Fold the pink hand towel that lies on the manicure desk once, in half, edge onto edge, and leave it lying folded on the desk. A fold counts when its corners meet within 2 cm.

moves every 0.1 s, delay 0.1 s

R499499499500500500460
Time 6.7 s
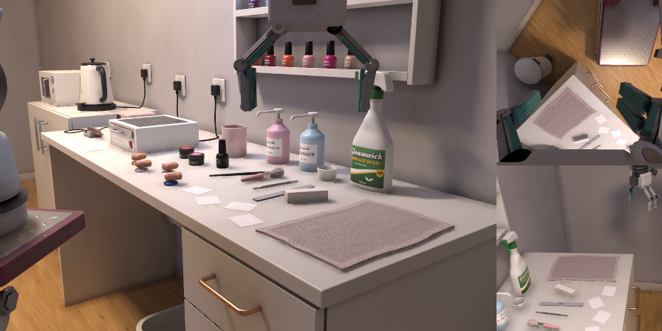C513 R517515390501600500401501517120e438417405

R499501504500498500460
R500505512500496500460
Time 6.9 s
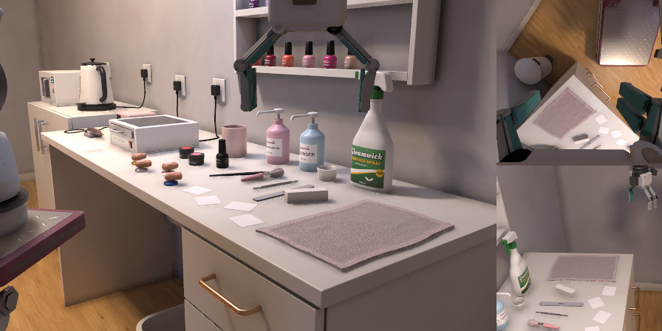C513 R516515390501600500401501517120e438417405

R501510521500493500500
R501515528500490500500
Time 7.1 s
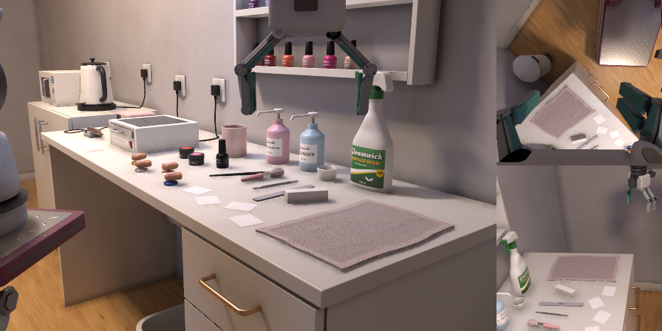C513 R517517394500600500401500513120e439417405

R501521534500487500500
R501526539500484500460
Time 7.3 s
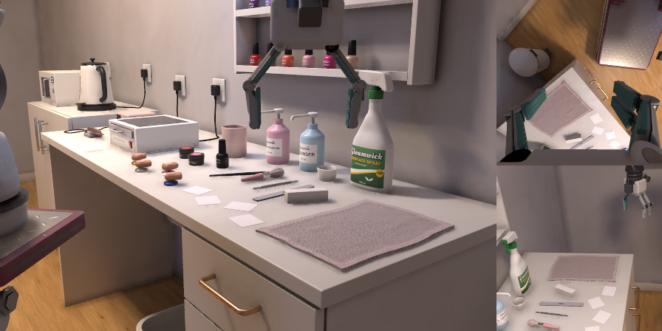C513 R517521401500600500400500504095e440418407

R502529540501483500460
R502532539501482500460
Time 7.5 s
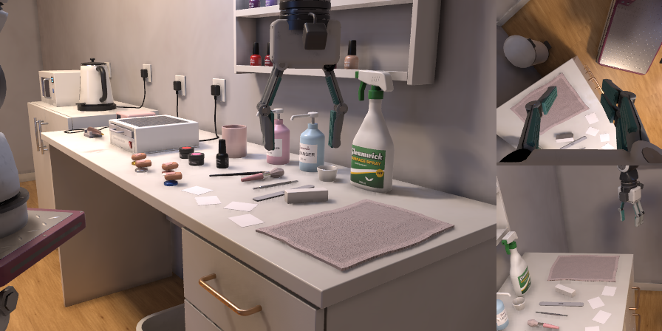C513 R518527409500600499400500492066e443419409

R501532535501481500472
R501531531500481499500
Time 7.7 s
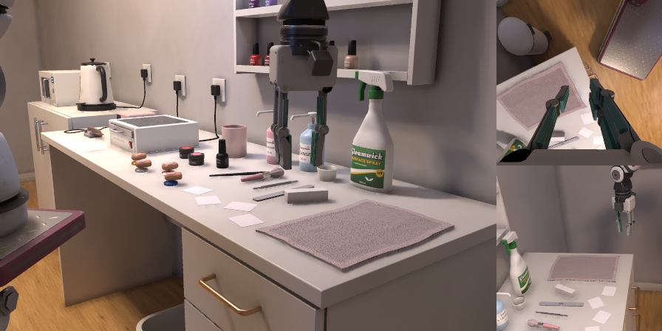C513 R519535417500600500402500478032e448421411

R501533527500481499500
R500534522501482500500
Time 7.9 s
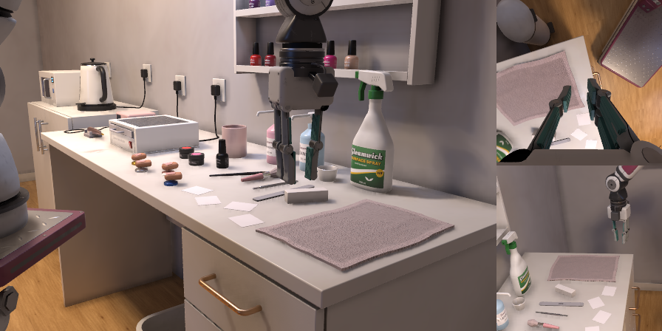C513 R519542424500600499407500464027e452424413

R500531516501483500500
R500528512501484500500
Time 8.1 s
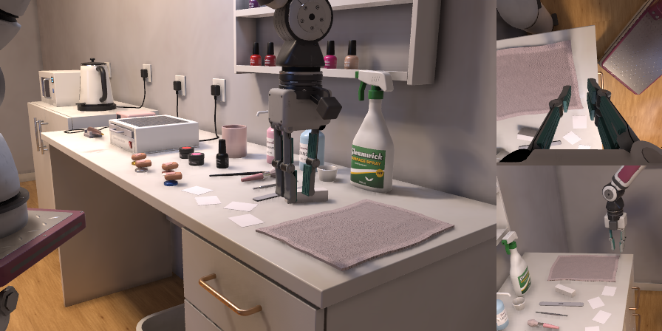C513 R519550429500600500412500452027e457427415

R499526509500488500500
R499526505500495499500
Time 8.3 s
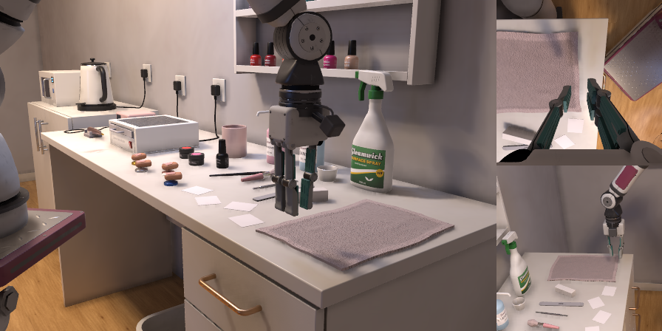C513 R520556431499600500419499442027e461430415

R499522503
R500515501
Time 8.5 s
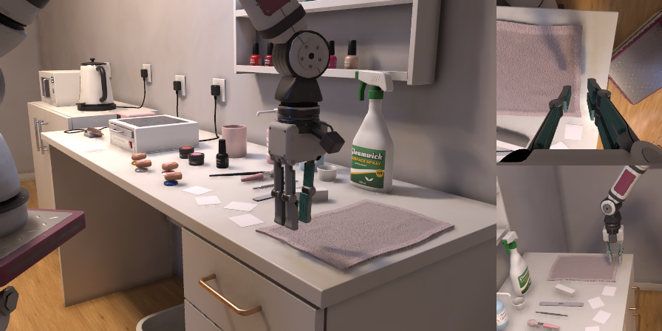C513 R519562432500600500420500440027e465433417

R499508500500500500500
hold
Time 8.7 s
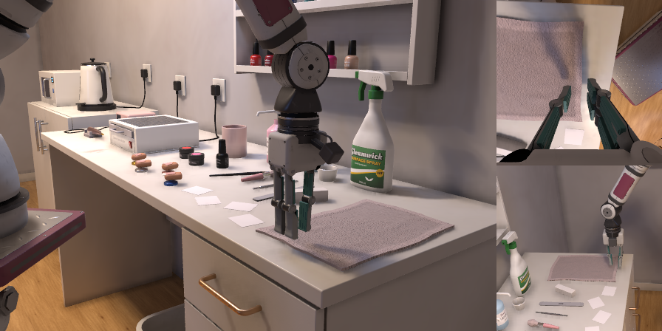C513 R520565433500600500420500440027e467435417

R499499499
hold
hold
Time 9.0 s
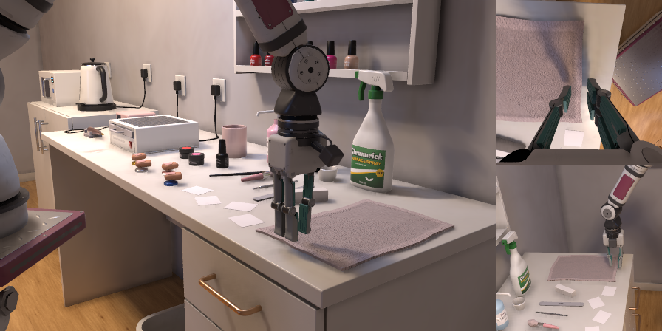C513 R520566433500600500420500440027e468436418

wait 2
R499496499
hold
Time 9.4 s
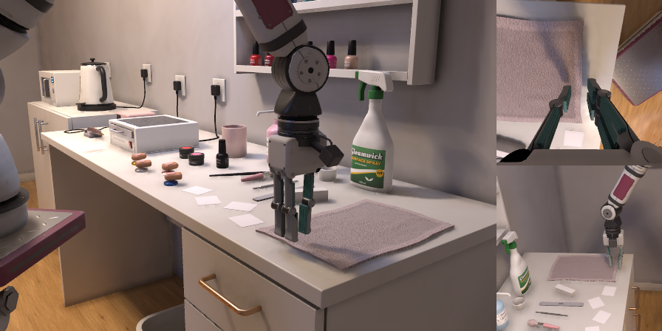C513 R520566433500600500420500440027e468436417

hold
hold
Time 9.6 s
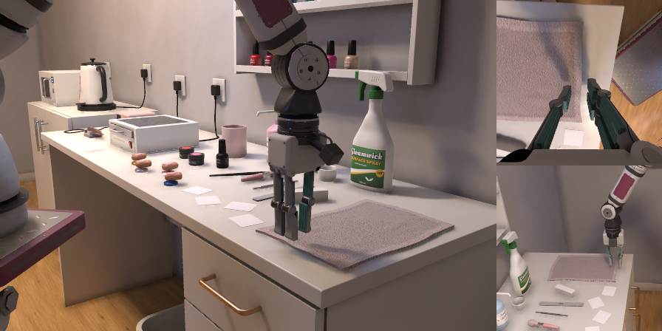C513 R519565432500600500420500440027e467436417

R499499499
R498501499
R498503500
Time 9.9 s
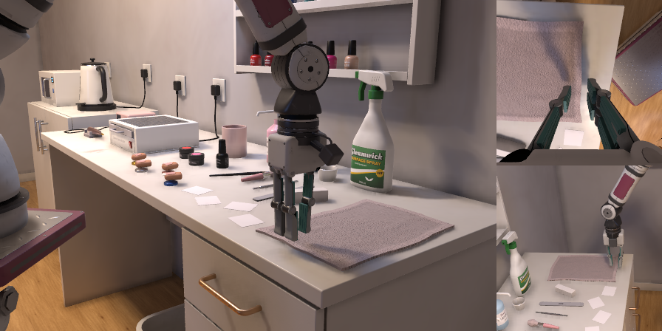C513 R519566432500600500420500440027e467436417

R498503500501499500500
R499503500
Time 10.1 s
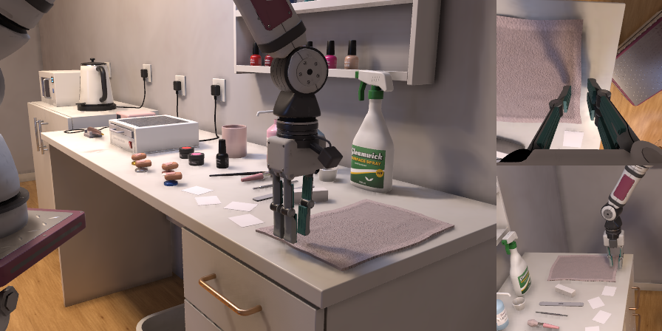C513 R519567433500600500420500440027e468436418

R499503499
R499503500
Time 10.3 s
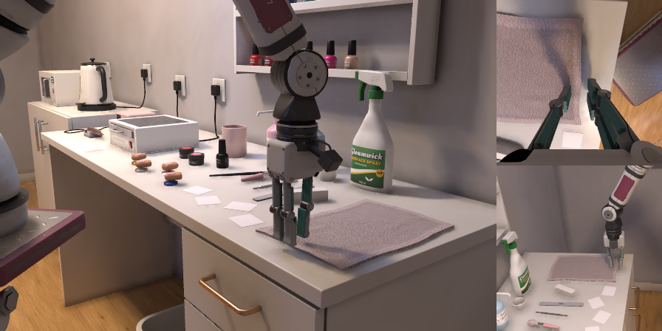C513 R519568433500600501421500439027e469437417

R499503499
R499503500
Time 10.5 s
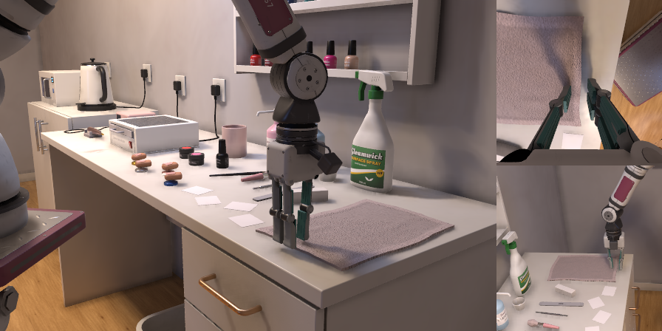C513 R519569433500600501421500439027e469437417

R499503500
R499504499
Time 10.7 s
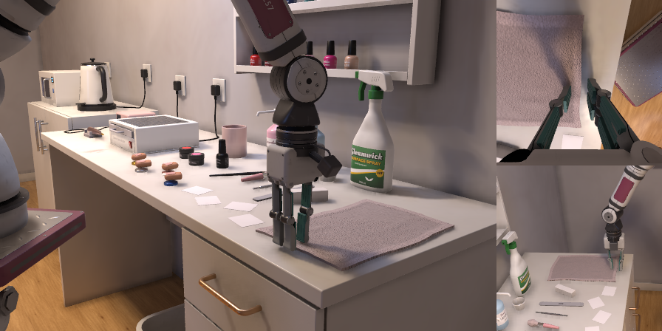C513 R519570433500600501421500439027e470438417

R500504499
R499498499
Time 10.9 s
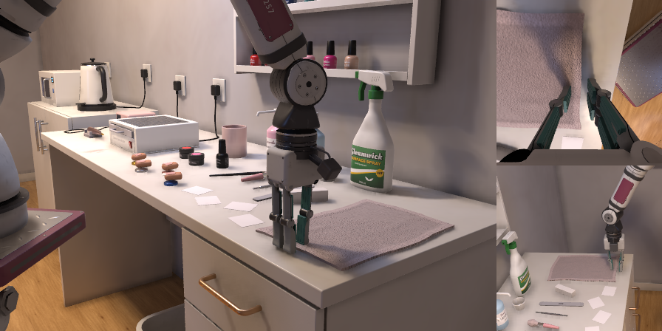C513 R519571433500600501421500439027e470438417

R499498499
hold
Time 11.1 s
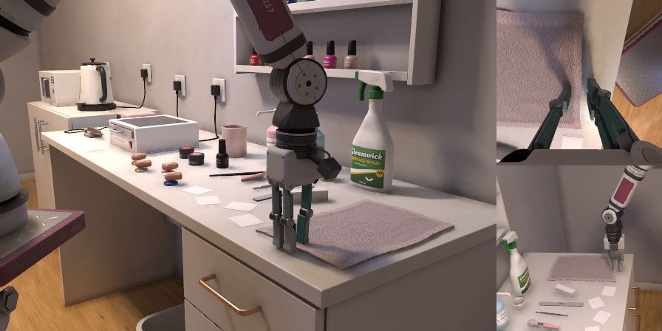C513 R519570433500600501421501439027e470438417

hold
hold
hold
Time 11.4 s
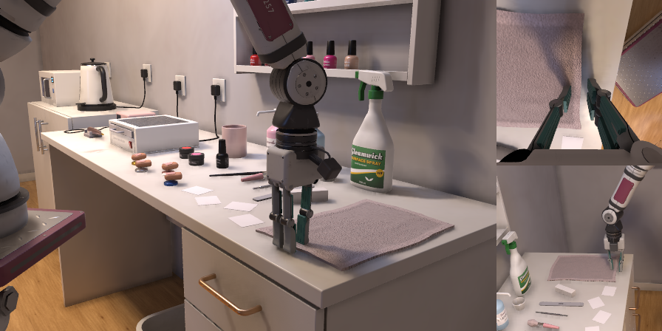C513 R519571433500600501421500439027e470438417

R499500499
R500501499500500500491
R501501500
R502501502500500500483
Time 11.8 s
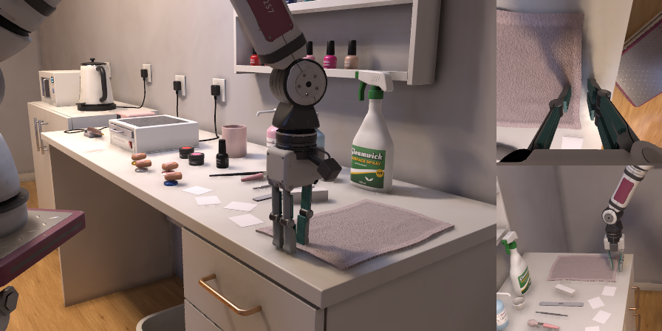C513 R519571433500600501421500439027e470438417

R502501502
R503500502499500500495
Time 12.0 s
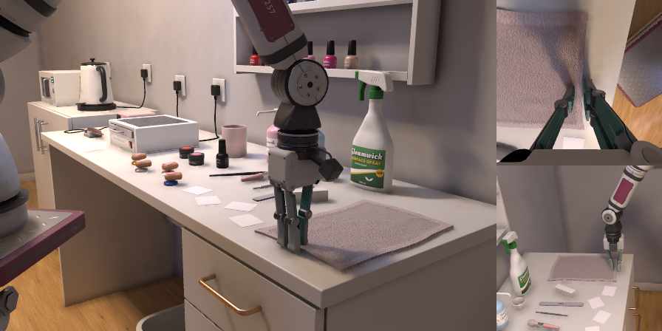C513 R520571433500600501421501439010e471439418

R503500503500500500495
R502501502
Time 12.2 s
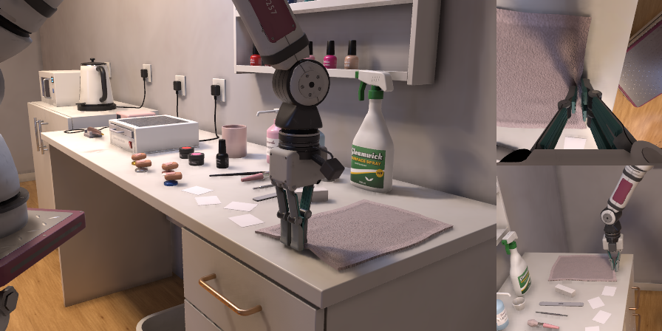C513 R520571434500600500421501439004e471439418

hold
hold
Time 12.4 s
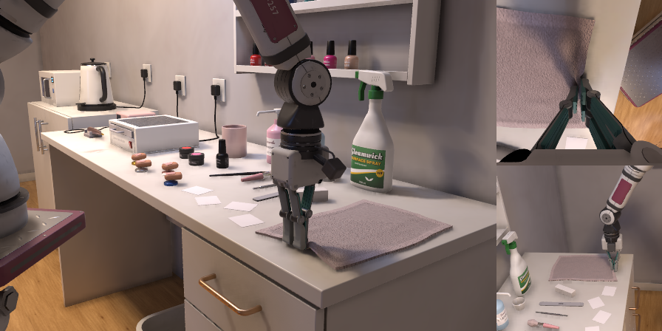C513 R521571434500600501421500439004e471440418

hold
R502493501499501500500
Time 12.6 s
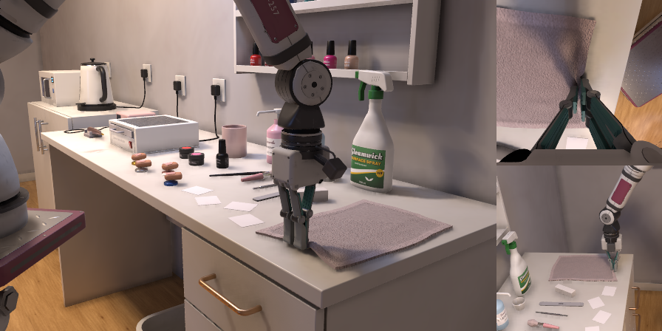C513 R521571434500600501421500439004e471440418

R505485503
R509478507
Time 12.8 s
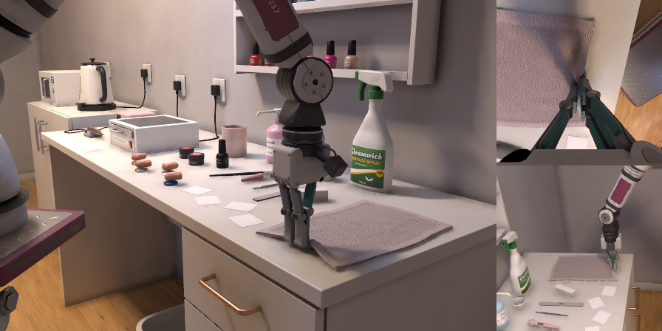C513 R522569435500600500420500440004e471439419

R514475511
R521477517
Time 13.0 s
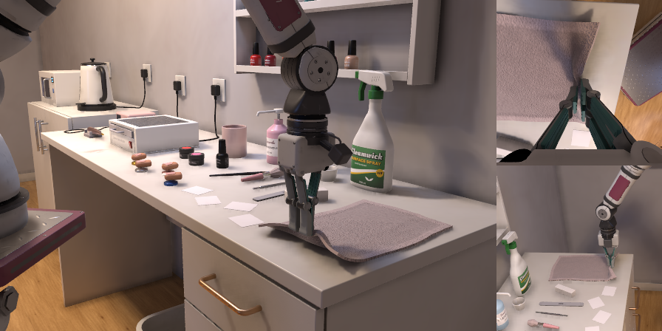C513 R524565436500600500420500440004e470438419

R526481522
R530487524
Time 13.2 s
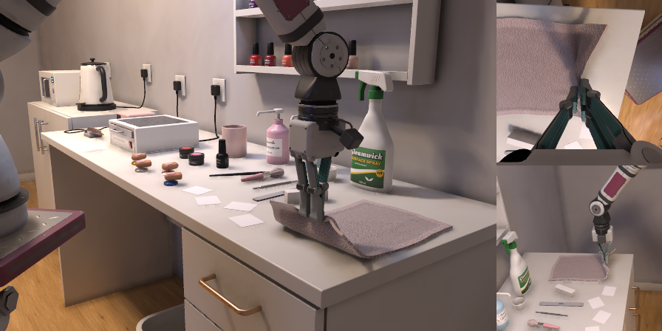C513 R530560441500600500420500440004e469438420

R532493525
R533497526
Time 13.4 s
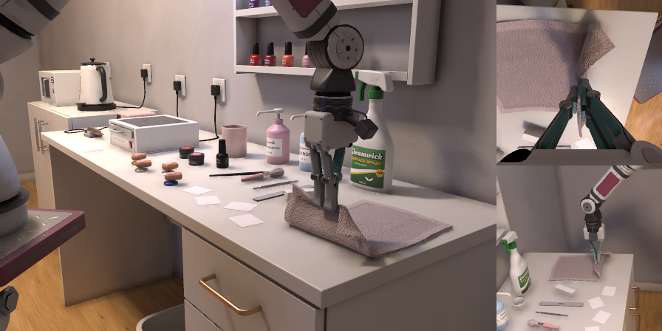C513 R537558446500600500420500440004e472441423

R532498526
R532500526
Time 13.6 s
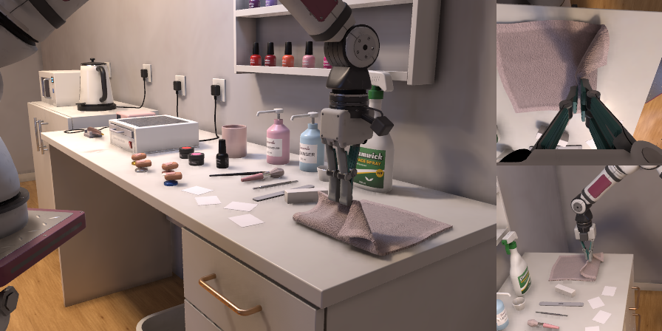C513 R544558452499600499420499440004e476446426

R532503526
R531506525
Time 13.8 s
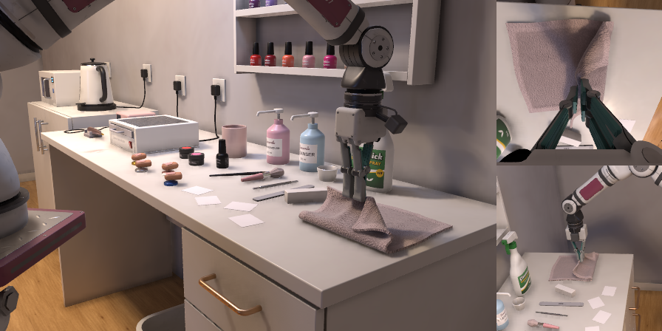C513 R551558458499600499420499440004e480452429

R530508524
R527510521
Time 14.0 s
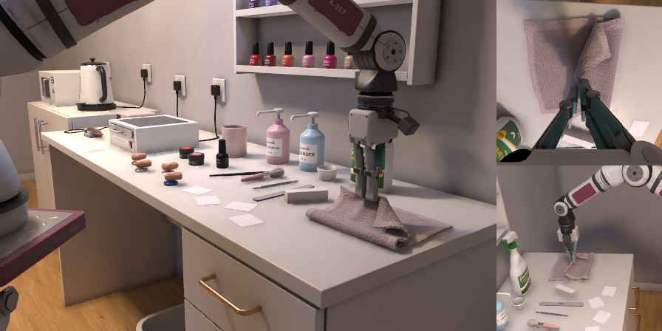C513 R558560463499600499420499440004e484460433

R523511518
R518511514
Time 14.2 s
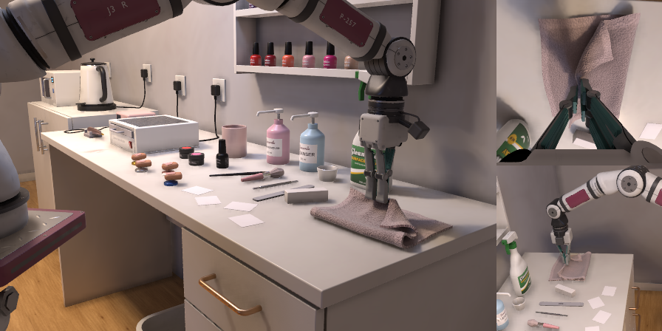C513 R564563467499600499420499440004e488469436

R514509511
R511507507
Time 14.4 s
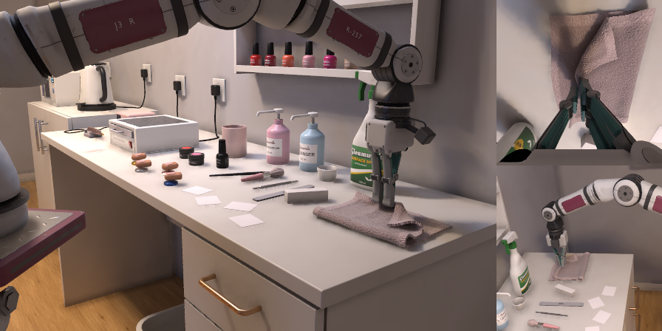C513 R568565471499600499420499440004e490477438

R507505505
R503501503
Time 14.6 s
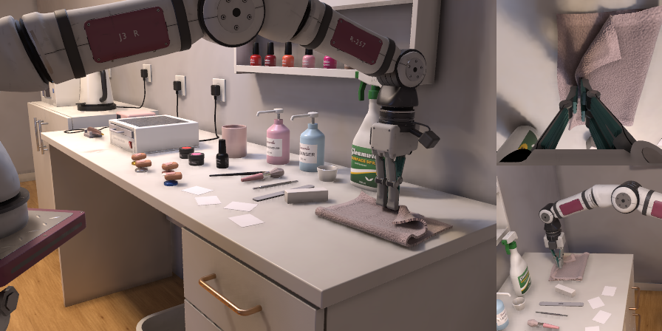C513 R570567472500600499420499440004e492483440

hold
hold
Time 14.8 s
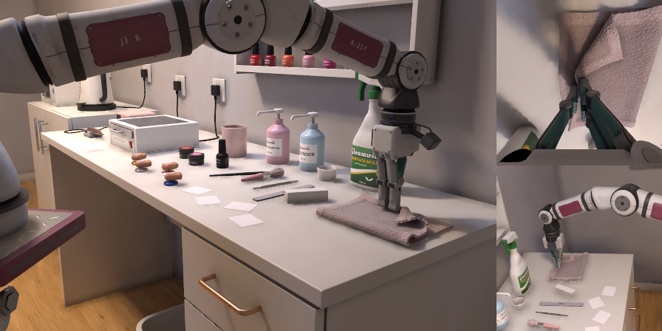C513 R571568473500600500420500440004e492486441

hold
R499498499500500500536
hold
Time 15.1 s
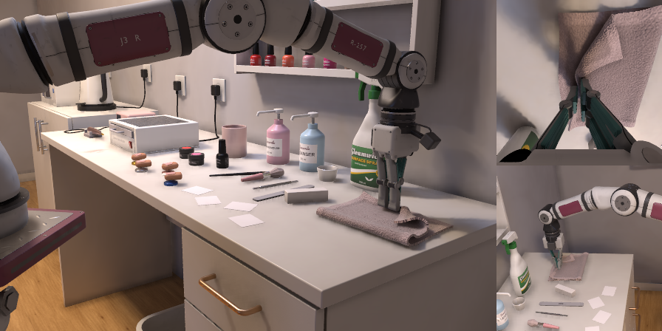C513 R571568473500600500420500440004e492485441

hold
hold
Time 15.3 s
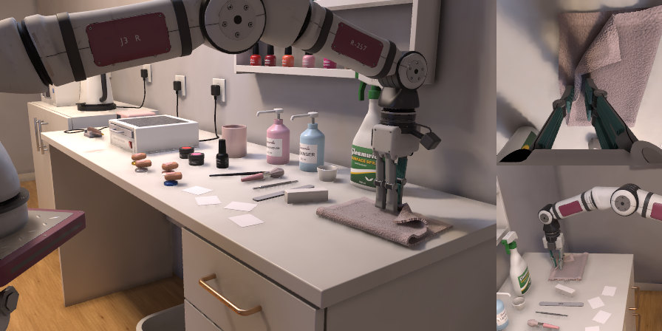C513 R571568473500600500420500440031e492486441

hold
hold
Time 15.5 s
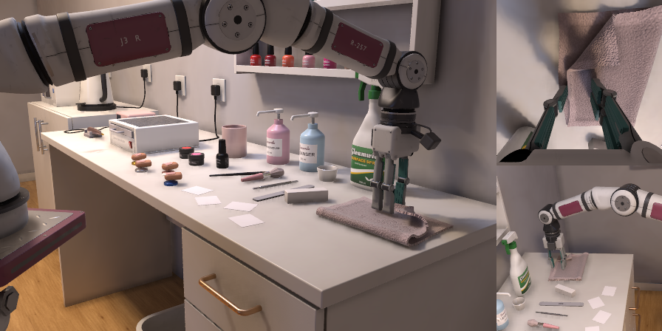C513 R571568473500600500420500440040e492486441

R499494499
R499488499
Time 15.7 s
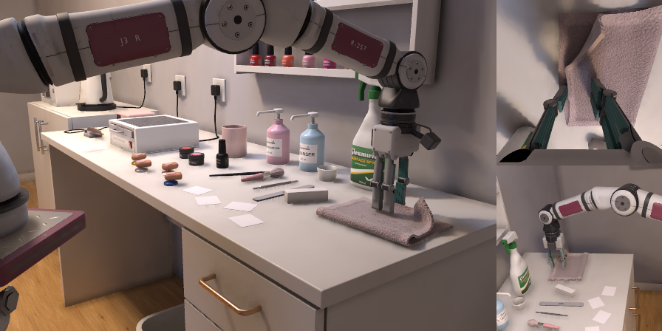C513 R571568473500600500420500440040e492486441

R497481499
R495474498
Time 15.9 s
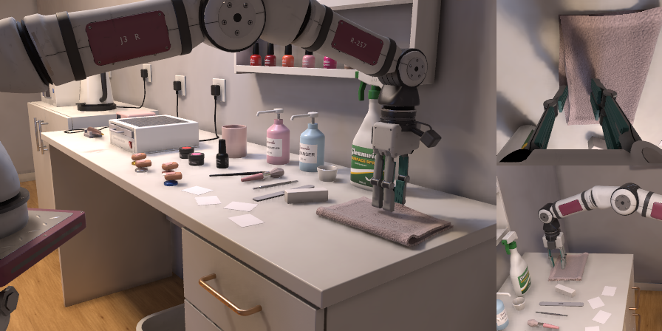C513 R571566473500600500420500440040e492485440

R491467496
R485462494
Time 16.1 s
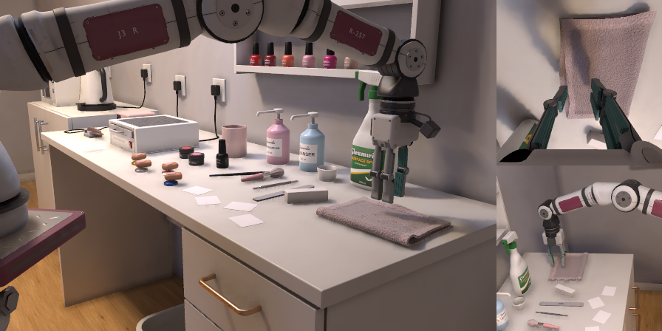C513 R570561472500600500420500440040e491480440

R478462492
R472467489
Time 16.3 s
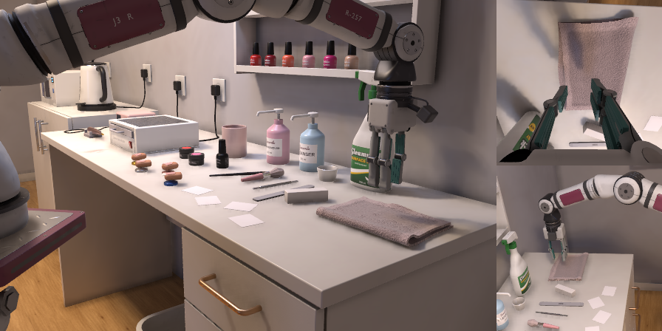C513 R567554471500600500420500440040e488472438

R471474488
R473480489
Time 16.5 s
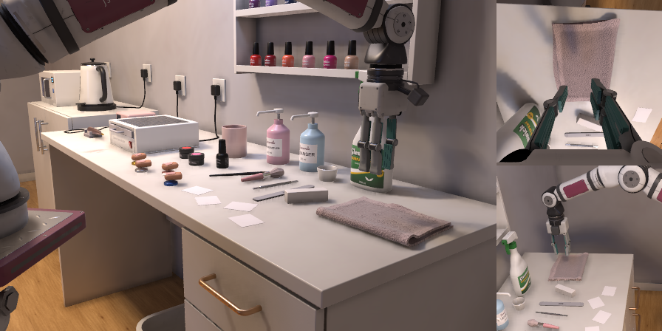C513 R561547469500600500420500440040e484461436

R476486490
R480489492
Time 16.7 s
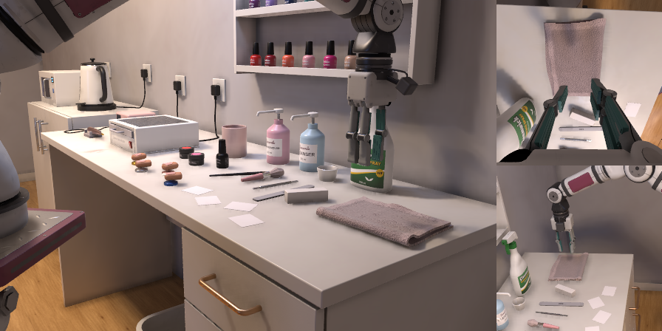C513 R555543467500600500420500440040e479453434

R487493495
hold
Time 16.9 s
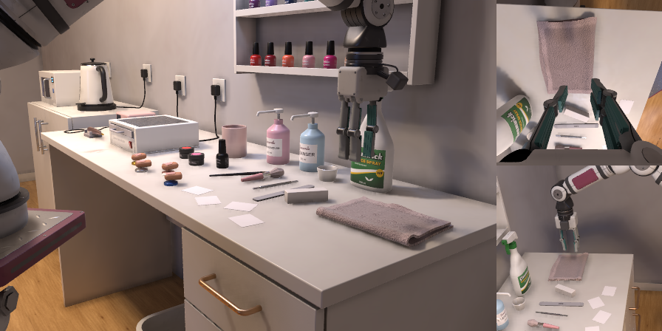C513 R551541465500600500420500440040e476448432

hold
R499498499
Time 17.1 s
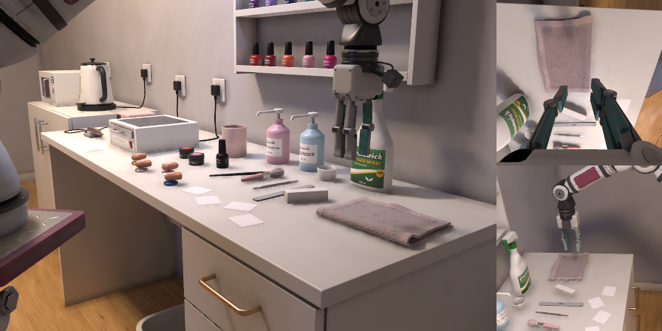C513 R550540465500600500420500440040e475447432

hold
hold
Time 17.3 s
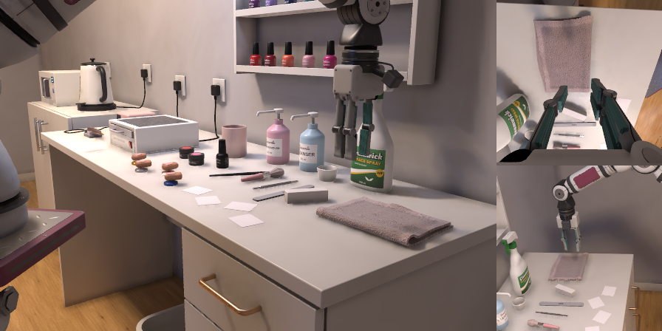C513 R550540465500600500420500440040e475447432

hold
hold
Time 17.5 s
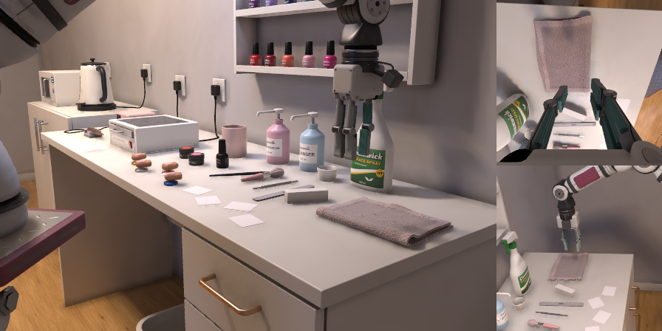C513 R550540465500600500420500440040e475447432

hold
hold
